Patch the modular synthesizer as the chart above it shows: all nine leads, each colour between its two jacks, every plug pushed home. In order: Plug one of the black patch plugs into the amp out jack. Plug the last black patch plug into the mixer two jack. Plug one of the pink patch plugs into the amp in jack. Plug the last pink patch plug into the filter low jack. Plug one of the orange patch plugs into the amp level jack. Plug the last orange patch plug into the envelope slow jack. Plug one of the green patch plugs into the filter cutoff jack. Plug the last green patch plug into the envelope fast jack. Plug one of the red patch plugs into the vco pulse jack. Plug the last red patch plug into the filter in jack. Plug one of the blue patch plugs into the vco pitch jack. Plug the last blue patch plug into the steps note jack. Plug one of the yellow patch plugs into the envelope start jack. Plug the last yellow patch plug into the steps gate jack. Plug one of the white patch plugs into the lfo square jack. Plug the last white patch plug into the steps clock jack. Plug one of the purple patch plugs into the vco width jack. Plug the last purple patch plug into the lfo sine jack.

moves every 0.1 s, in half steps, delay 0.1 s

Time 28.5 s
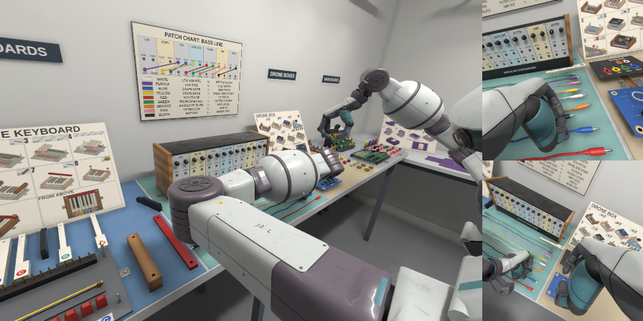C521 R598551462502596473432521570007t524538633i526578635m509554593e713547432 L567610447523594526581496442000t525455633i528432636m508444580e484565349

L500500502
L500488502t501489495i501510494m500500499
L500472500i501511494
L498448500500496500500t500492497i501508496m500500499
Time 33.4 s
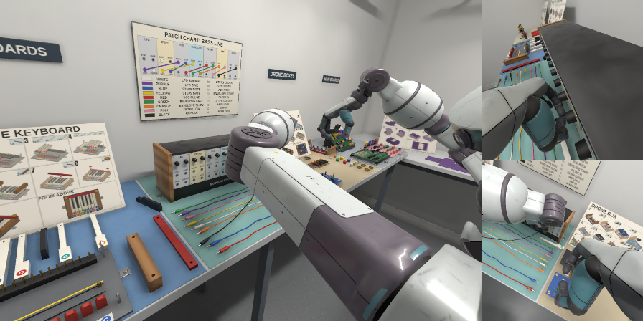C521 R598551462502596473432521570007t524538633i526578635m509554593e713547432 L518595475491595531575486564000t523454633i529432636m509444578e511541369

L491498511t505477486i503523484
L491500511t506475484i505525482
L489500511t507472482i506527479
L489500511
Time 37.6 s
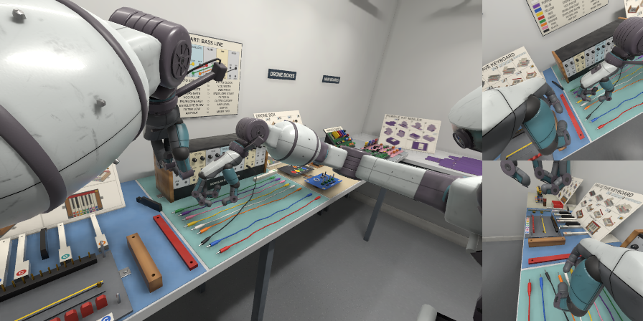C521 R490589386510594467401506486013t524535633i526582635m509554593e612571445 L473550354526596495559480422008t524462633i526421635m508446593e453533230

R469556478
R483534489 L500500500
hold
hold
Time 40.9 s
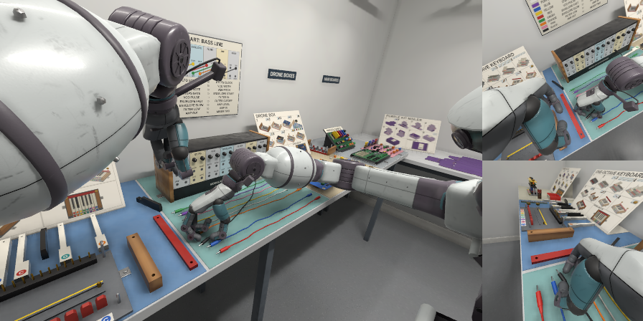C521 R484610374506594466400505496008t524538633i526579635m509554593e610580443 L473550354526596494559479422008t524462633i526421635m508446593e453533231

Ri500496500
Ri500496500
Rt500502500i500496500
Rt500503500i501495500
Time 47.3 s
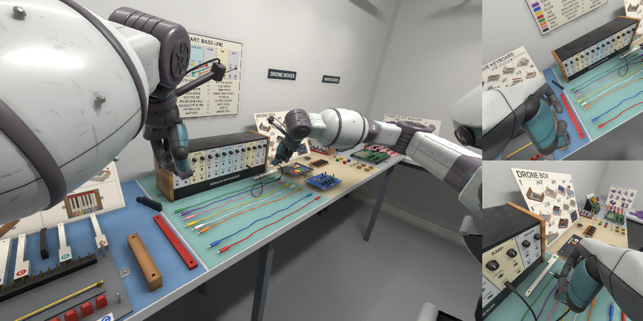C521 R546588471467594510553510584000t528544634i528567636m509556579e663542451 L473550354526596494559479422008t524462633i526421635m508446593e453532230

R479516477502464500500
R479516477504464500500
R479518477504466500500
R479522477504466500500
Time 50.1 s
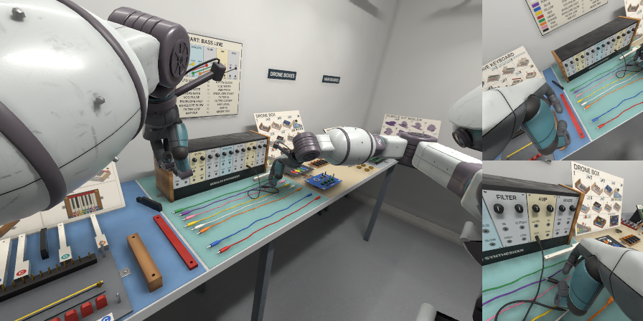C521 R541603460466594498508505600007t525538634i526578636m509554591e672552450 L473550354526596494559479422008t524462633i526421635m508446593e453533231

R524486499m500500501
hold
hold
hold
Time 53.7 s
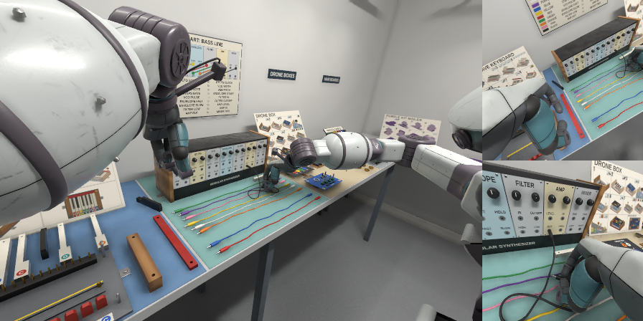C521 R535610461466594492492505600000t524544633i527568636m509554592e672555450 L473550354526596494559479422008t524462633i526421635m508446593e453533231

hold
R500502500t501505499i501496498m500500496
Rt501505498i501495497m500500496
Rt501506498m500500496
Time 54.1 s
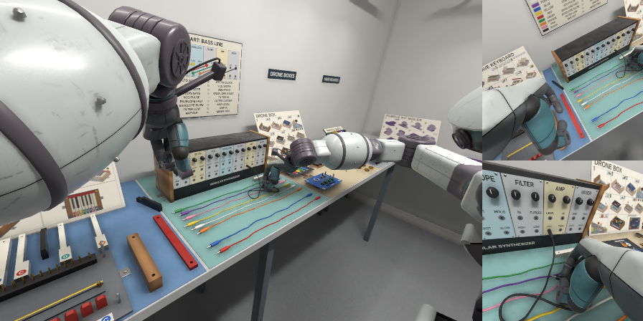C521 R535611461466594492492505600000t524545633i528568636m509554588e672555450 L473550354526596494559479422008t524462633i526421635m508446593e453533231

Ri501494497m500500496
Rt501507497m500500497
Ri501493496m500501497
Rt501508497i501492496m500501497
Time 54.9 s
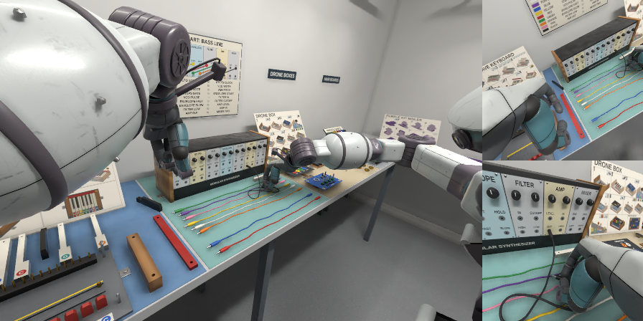C521 R535610461466594492492505600000t524545633i527568636m509555581e672555450 L473550354526596494559479422008t524462633i526421635m508446593e453533231

R504442504500506500500t501507497i501493496m500501499
R511436509500516500500t501505498i501494497e494472500
R525444517496534500500m500501499e488468501
R534456524494548500500t501506497m500500499
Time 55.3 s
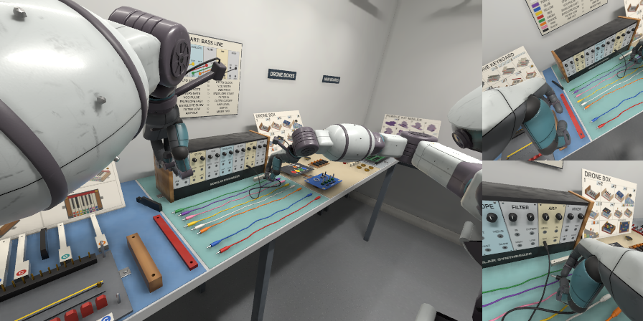C521 R537599462465594495500506600000t524545633i527568636m509556579e672551450 L473550354526596494559479422008t524462633i526421635m508446593e453533231

R538464528494556498500t501507497i502493496
R538464530496558498500t501509496i502491495
R540464530494558498500e476482503
R536466532494556500500t501511495i501489494e478482503
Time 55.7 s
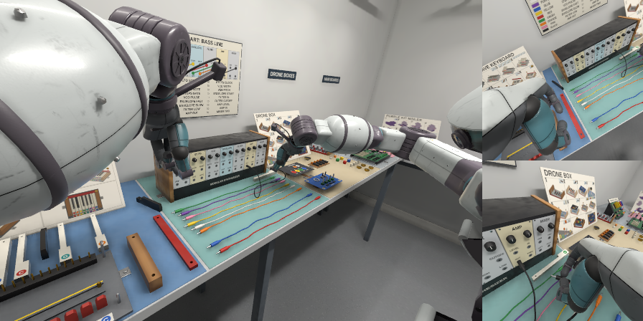C521 R545591468465593505538510592000t524545633i528568636m509556579e669547450 L473550354526596494559479422008t524462633i526421635m508446593e453533231

R528468536496554500500t502512494i502488493e470482504
R511478545496548500500
R483492557496538500500
R464508560498526498500
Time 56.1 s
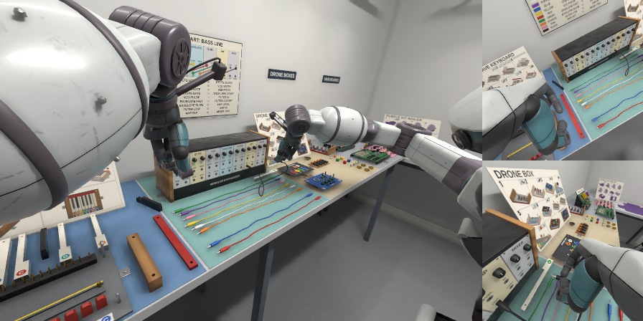C521 R549585477466593513568514572000t524545634i528568636m509556579e663544451 L473550354526596494559479422008t524462633i526421635m508446593e453533231

R459512553500514498500
R468508538502508500500e464500502
R485504519e484496501
Rt501510495i501490494
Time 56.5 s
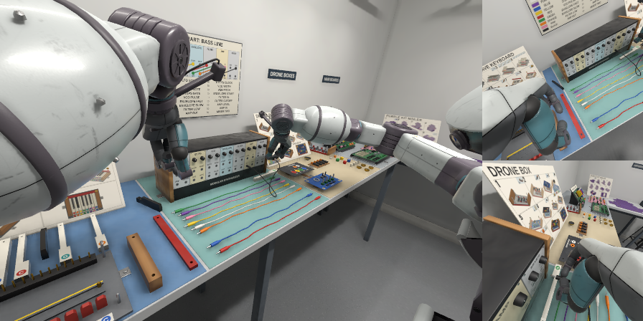C521 R542587487469594516575514564000t524545634i528568636m509556579e652545452 L473550355526596494559479422008t524462633i526421635m508446593e453533231

Rt501509495
Rt501506497i501494496m500500499
hold
R496500504
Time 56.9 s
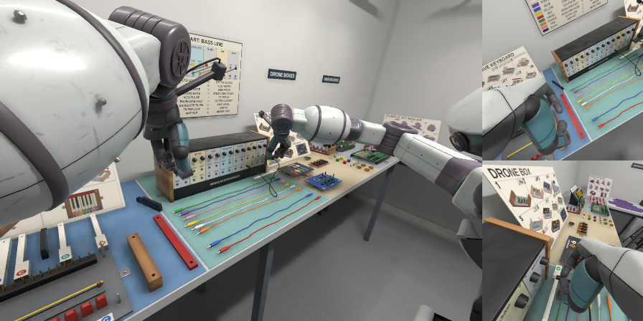C521 R542587487468593516575514565000t524545633i527568636m509556578e652544452 L473550354526596494559479422008t524462633i526421635m508446593e453534231

R491496513i501494497
R485494517498502502500
R485496519
R489498515
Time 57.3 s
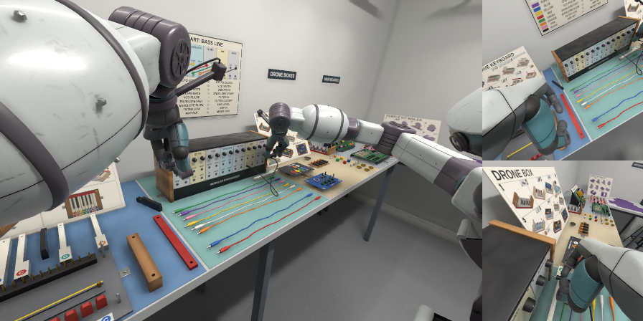C521 R540586489468593516575515564000t524545633i527568636m509556578e650544452 L473550354526596494559479422008t524462633i526421635m508446593e453534231

R493500512
R493500508
R494500506
R496500504
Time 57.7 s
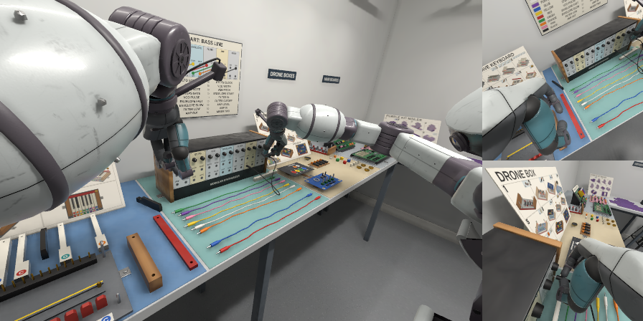C521 R538586492468593516575515564000t524545633i527568636m509556578e648545452 L473550354526596494559479422008t524462633i526421635m508446593e453534231

R498500502
Ri501493496m500500501
Rt501508496i501492495
Rt501509496i502491495
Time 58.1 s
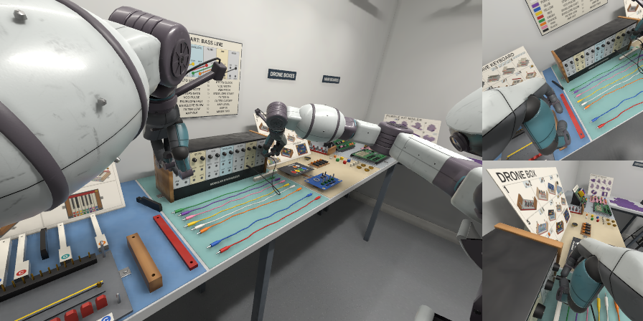C521 R538586492468593516575515564000t524545633i527568636m509556578e648545452 L473550354526596494559479422008t524462633i526421635m508446593e453534231

R498500502t502515493i503485491m500500502
R496500502t504523486i505478484
R496500504t505527483i506474480
R496500504t505528482i505472479m500500499
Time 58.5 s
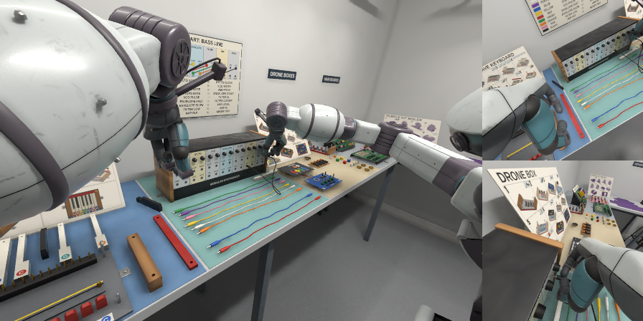C521 R538586492468593516575515564000t523546633i528569637m509556580e647545452 L473550354526596494559479422008t524462633i526421635m508446593e453534231

R496500504t506528482
Ri507472478
R494500504
hold
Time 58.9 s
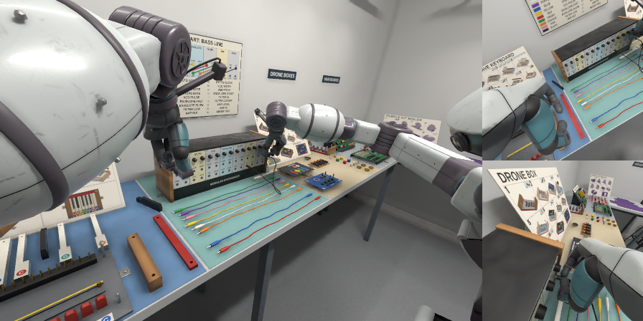C521 R538586492468593516575515564000t523546634i527568637m509556579e647545452 L473550354526596494559479422008t524462633i526421635m508446593e453534231

R494500506
R494500504
R494500504
R493500508
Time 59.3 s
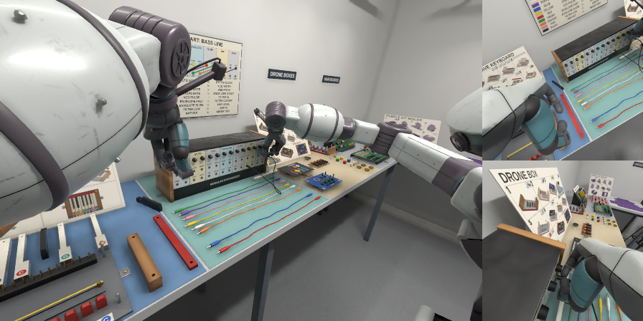C521 R537586493468593516576515564000t523546634i527568637m509556579e646545452 L473550354526596494559479422008t524462633i526421635m508446593e453534231

R489500511500498500500
R487500513e490492499
R487500515
R487500515
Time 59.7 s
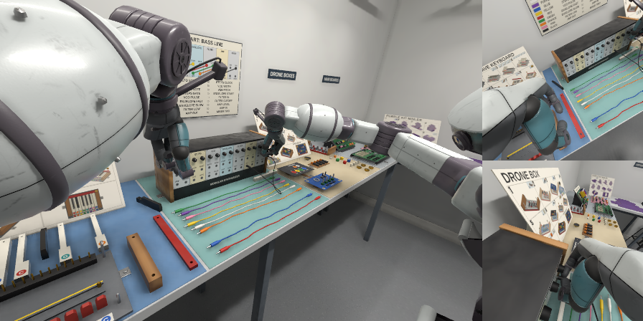C521 R537586494468593516575515564000t520547633i527569637m509556579e646544452 L473550354526596494559480422008t524462633i526421635m508446593e453533231

R487502515
hold
hold
R493500508t507523486i505476483
R494500506t503509496i502490495
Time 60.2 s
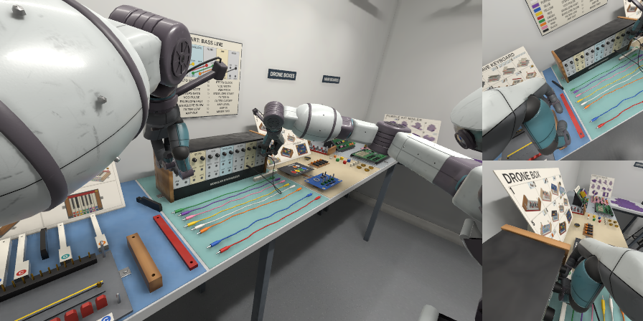C521 R536586494468593516575515564000t520547633i527569637m509556579e645544452 L473550354526596494559480422008t524462633i526421635m508446593e453533231

R496500502t500499500i500500501
R498502502i500501500
R498502500t500499500
R500498500t500499500i500502500
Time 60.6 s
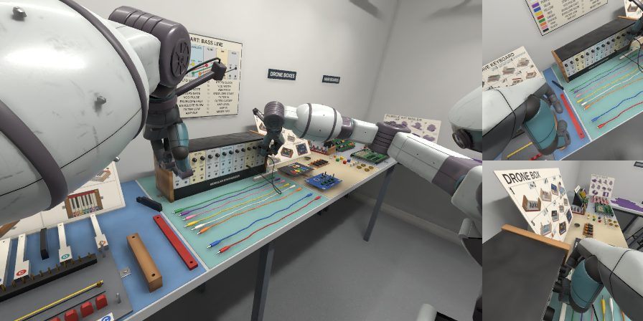C521 R536586494467593516575515564000t520546633i527569637m509556579e645544452 L473550354526596494559479422008t524462633i526421635m508446593e453533231

R506480498t500497500i500503500
R517458489t501494500i499508499m500499503
R540444464502500498500t503491500i499511498m500500507e538454496
R560446434502498496500t503490500i499510498m500500507e560428490 Le500500502
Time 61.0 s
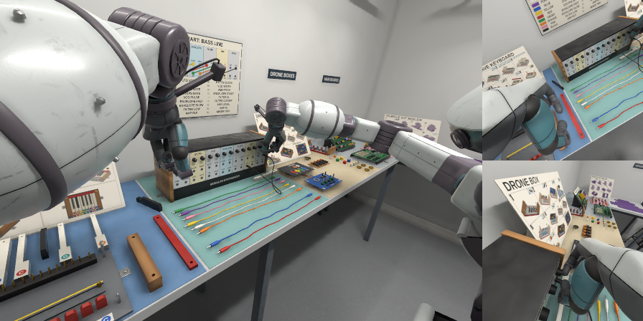C521 R538580493468593516575515564003t521541633i526575636m509555581e646543452 L473550355526596494559479422008t524462633i526421635m508446593e453533231

R563454408504488496500t502492500m500500507e571430488 Le500500502
R548468395502476496500t501497500m500499506e567456488
R506486407502460496500m500499505
R466500430500448496500
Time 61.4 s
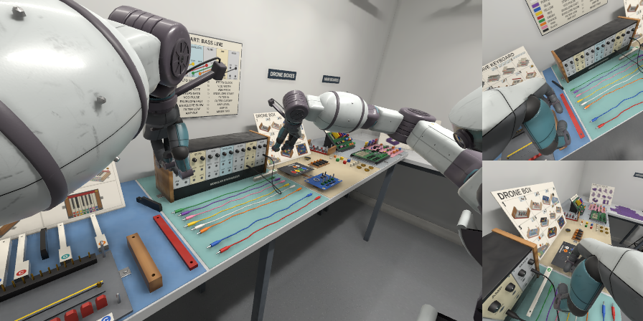C521 R549572474468593516567511573015t523533633i526583635m509554590e660531450 L473550354526596494559479422008t524462633i526421635m508446593e453533231

R441510446500442496500m500500502
R435510452500442498500e492502500
R435510452500442500500e492502500
R435508452500442502500e494518504
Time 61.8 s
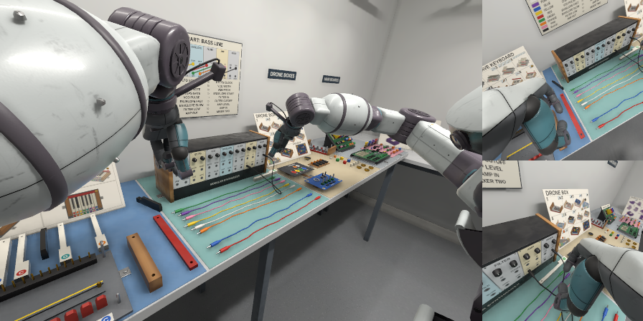C521 R537574462467594503534509594015t524533633i526583635m509554593e660531450 L473550354526596494559479422008t524462633i526421635m508446593e453534231

R433506452500442504500e490528507
R433510454502442502500e488522505
R433512454502442502500e484514503
R431512452500440502500
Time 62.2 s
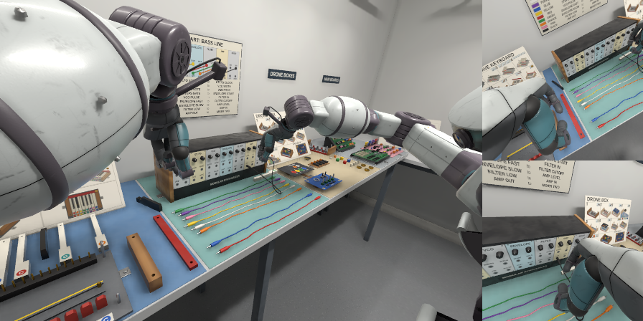C521 R524575452468594491493508599015t524533633i526583635m509554593e658534450 L473550354526596494559479422008t524462633i526421635m508446593e453533231

R431508450500440504500
R431510452500442504500
R431510454500442504500e468518504
R431512452500442504500e460514502 Le500500500
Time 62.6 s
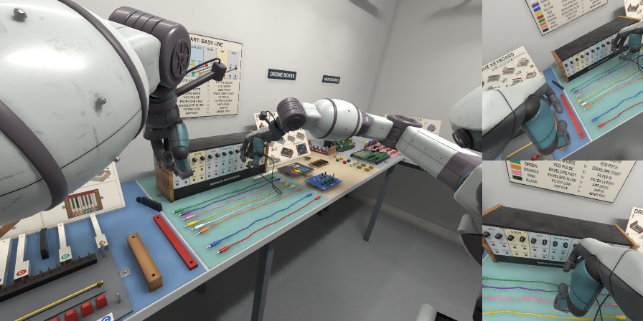C521 R510577441474594479453507588015t524533633i526583635m509554593e652537451 L473550354526596494559479422008t524462633i526421635m508446593e453533231

R431510452500442504500e452516501
R429506450498442504500e444516499
R431512450498442502500
R429512452500442504500
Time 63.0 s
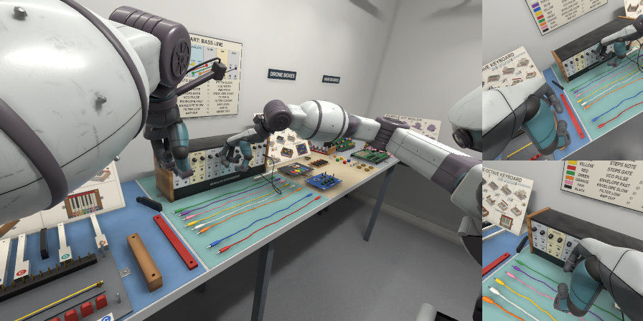C521 R496579430484594470422506562015t524533633i526583635m509554593e642540451 L473550354526596494559479422008t524462633i526421635m508446593e453533231

R429514450500442504500
R429516448498444502500
R424530444498448502500e407534484
R424546444498456502500e407538480
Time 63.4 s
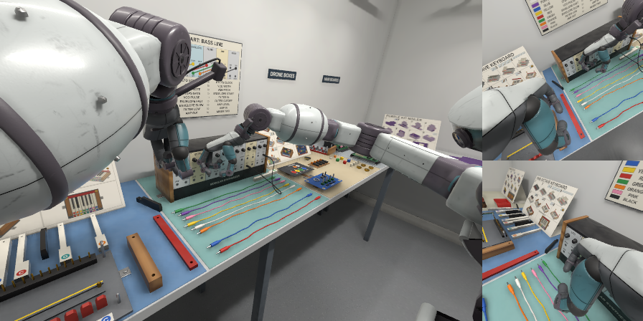C521 R482582420496594465403505525015t524533633i526583635m509554593e626546450 L473550354526596494559479422008t524462633i526421635m508446593e453533231

R431566448500470502500e421544479
R441572455500484502500e437544480
R456568467500492502500e459534484
R470556476
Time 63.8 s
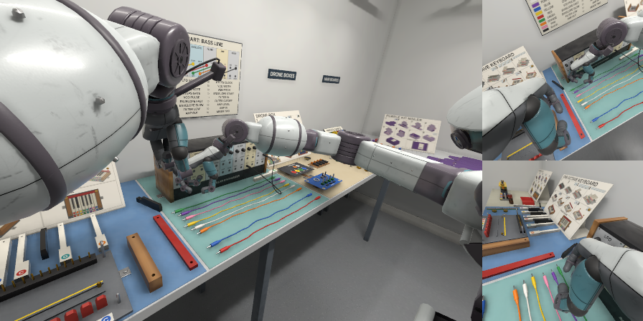C521 R469595409502594465400505506015t524533633i526583635m509554593e608554446 L473550354526596494559479422008t524462633i526421635m508446593e453533231

R485532487
R494510494
hold
hold
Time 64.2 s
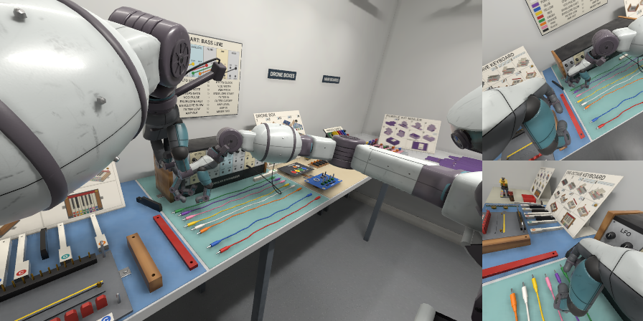C521 R466601407502594465400504505015t524533633i526583635m509554593e604558444 L473550354526596494559479422008t524462633i526421635m508446593e453533231

R499512480
R498526460502496500500
R497538454
R498538466
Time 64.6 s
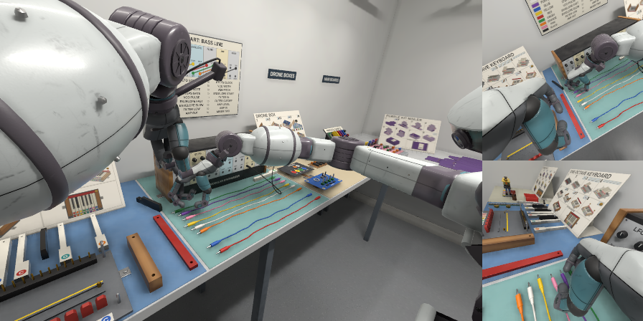C521 R466604402502594466400504504015t524533633i526583635m509554593e603559443 L473550354526596494559479422008t524462633i526421635m508446593e453533231

R499534484500498498500
R502526496
R500516502500500500500
R500508500
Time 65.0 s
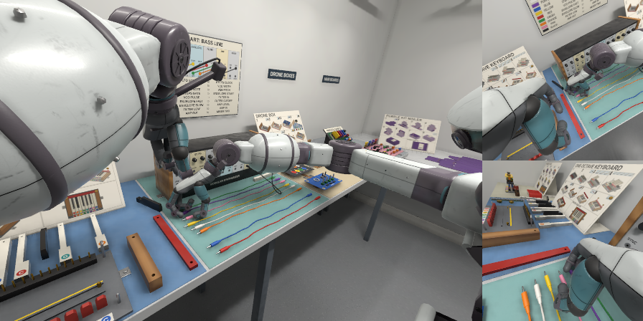C521 R466611398504594466400505503015t524533633i526583635m509554593e602562443 L473550354526596494559479422008t524462633i526421635m508446593e453533231

hold
hold
Rt501500500i500501501
Ri499501501
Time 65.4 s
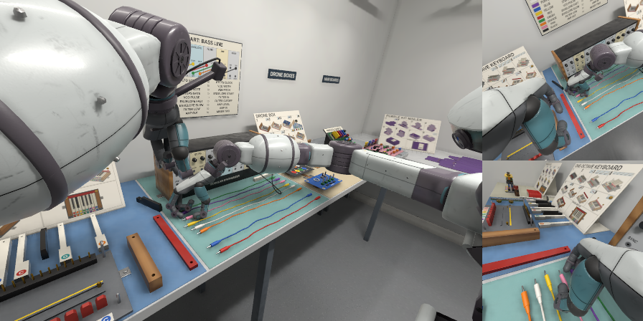C521 R465611398503594466400504503015t524533633i526583634m509554593e602563443 L473550354526596494559479422008t524462633i526421635m508446593e453533231

Rt501502500i500499501
Rt500505500i500496501
hold
Ri501495500
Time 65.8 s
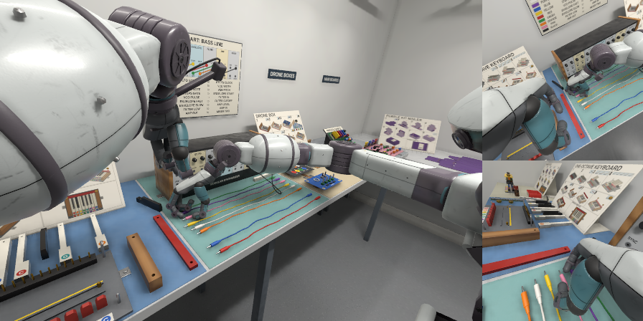C521 R465611398503594466400504503011t524536633i526581635m509554593e602563443 L473550354526596494559479422008t524462633i526421635m508446593e453533231

Ri501495500
Rt500501500i501495500
Rt500496500i500495500
Rt500499499i500499499
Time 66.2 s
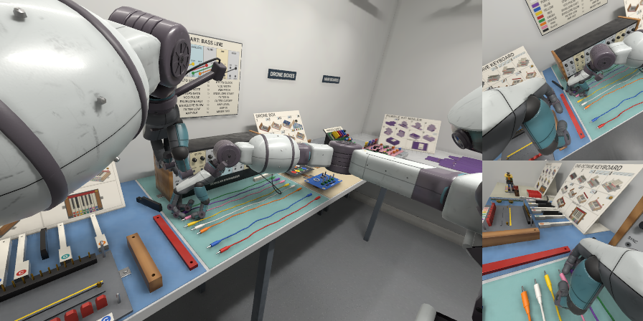C521 R465611398503594466400504503006t524538633i527576635m509554593e602563443 L473550354526596494559479422008t524462633i526421635m508446593e453533231

Rt500503499i500497499m500500498
Rt500505499m500499496
R500502502t500505499i500497499
Rt500505499i500496499m500500496
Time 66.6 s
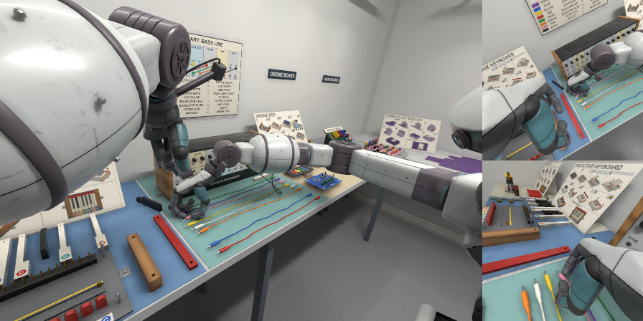C521 R465611398503594466400504503002t524540632i527572634m509554590e602563443 L473550354526596494559479422008t524462633i526421635m508446593e453533231

Rt500505499m500500496
R500502500i501496499m500500496
Rt500501500i500498500m500500496
R500502500t500501500m500500496
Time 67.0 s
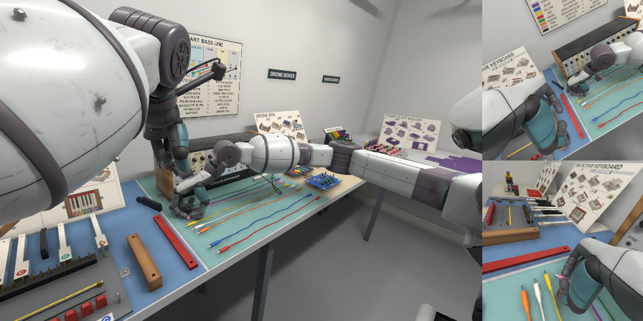C521 R466611399503594466400504503000t524544632i528569633m509554585e602563443 L473550354526596494559479422008t524462633i526421635m508446593e453533231

Rm500501497
R500504500t500502500i500498500m500501499
Rm500501501
Rm500500502
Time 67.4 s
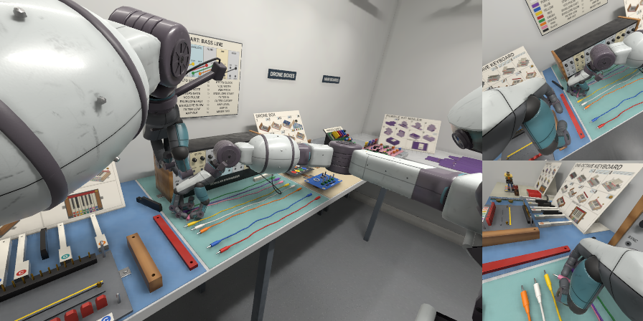C521 R466611399503594466400504503000t524544632i528569634m509555582e602563443 L473550354526596494559479422008t524462633i526421635m508446593e453533231

Rt500502500m500500503
hold
Ri500498500m500500502
hold
hold
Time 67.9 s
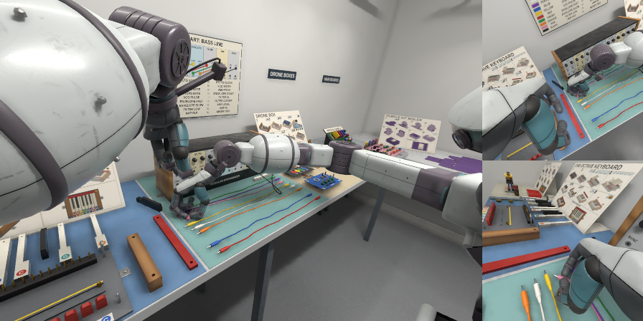C521 R466611399503594466400504503000t524544632i528568634m509555585e602563443 L473550354526596494559479422008t524462633i526421635m508446593e453533231

hold
hold
hold
hold
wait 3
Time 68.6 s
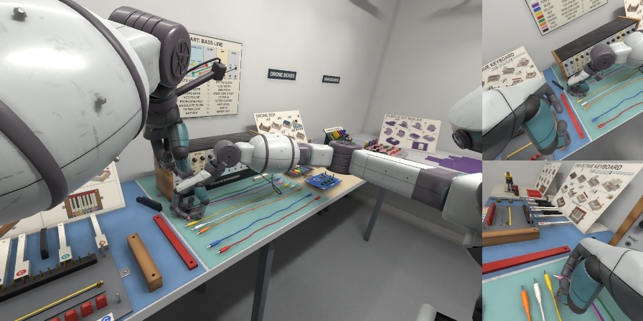C521 R466611399503594466400504503000t524544632i528568635m509555586e602563443 L473550354526596494559479422008t524462633i526421635m508446593e453533231

hold
hold
hold
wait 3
R500490498
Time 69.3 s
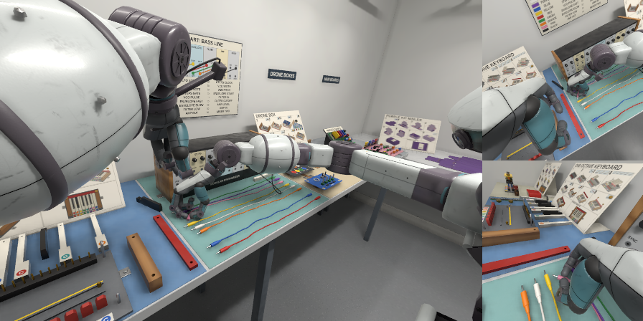C521 R466611399503594466400504503000t524544632i528568635m509555586e602563443 L473550354526596494559479422008t524462633i526421635m508446593e453533231

R504472496500502500500t500503500i500498499m500500501
R510446495496510500500i501497499
R520426497494518500500t501504499i501496498m500500499e525458513
R526410498492524502500t501505498i501495497m500500497e537448516
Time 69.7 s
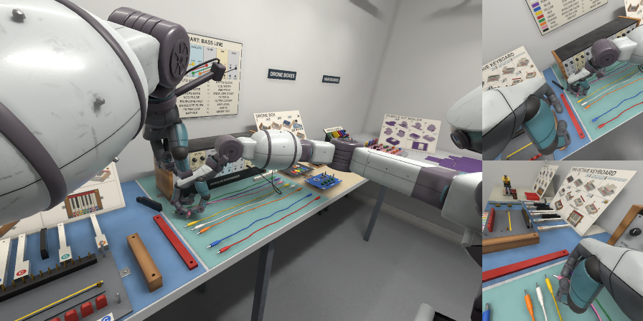C521 R466606398502594465400505506000t524544633i527568635m509555586e603561443 L473550354526596494559479422008t524462633i526421635m508446593e453533231

R530402498490528503500i501494497m500500496e541444516
R532392498488534503500t501506498m500500496e547440515
R532384494488538505500i501493497m500501497e543436511
R533372490488542507500t501507497i501493496e541432508
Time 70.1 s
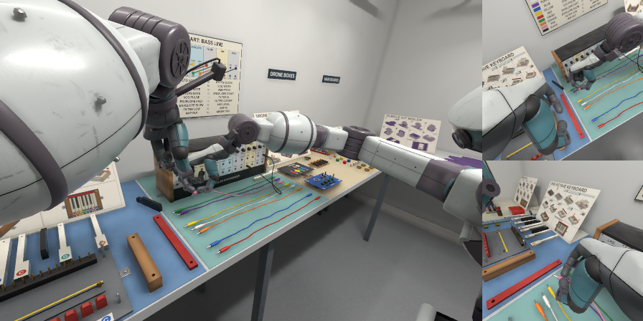C521 R473583397491591459404504529000t525545633i528568635m509555582e612549447 L473550354526596494559479422008t524462633i526421635m508446593e453533231

R535368488486544507500t501508497i502492496e538430504
R535366488487544509500t501508496i502491495m500500501e536428500
R533366488489544509500t501509496e534424496
R529370486489544509500i501490494e523422491
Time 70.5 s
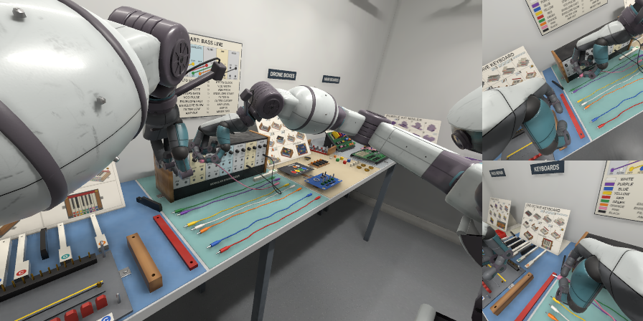C521 R479555395472586457418502557000t525545633i528568636m509555581e621535448 L473550354526596494559479422008t524462633i526421635m508446593e453533231

R525374484491542511500e517424487
R519380481493538510500t501510495i502489493m500500499e505426482
R515386479493536508500e495426476
R509392475494532508500t501511495m500500498e486428473
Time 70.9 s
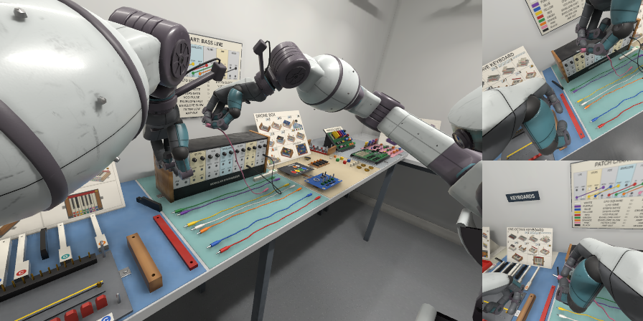C521 R483532392456581461436501576000t525545633i527568636m509555581e624519445 L473550354526596494559479422008t524462633i526421635m508446593e453533231

R505398476496530508500e482428469
R500406474496528508500e480430467
R498408474496528508500e474438466
R496410472498526508500e456460469
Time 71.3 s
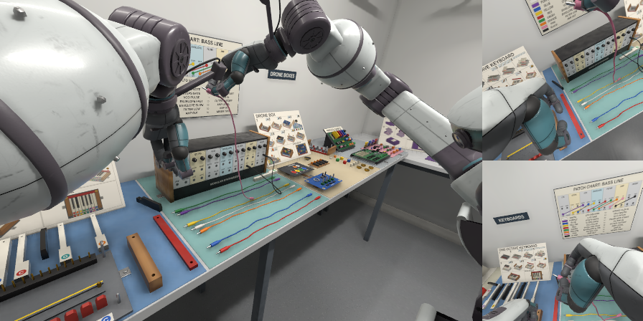C521 R484510388443576469454501589000t525545633i527568636m509555579e622505439 L473550354526596494559479422008t524462633i526421635m508446593e453533231

R501418478498524508500e458468470
R518450499498520506500
R539482520500514506500e519510511
R555506541500508504500e528544530
